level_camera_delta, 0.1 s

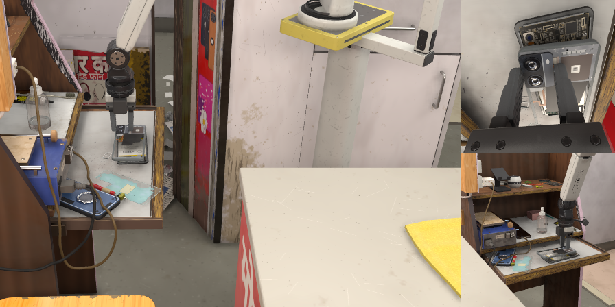R -226 759 1363, 1 100 1, 100 -1 8, 30. Camera 798, 3 52 85, 100 -5 0

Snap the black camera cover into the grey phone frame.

R500502507499492501496
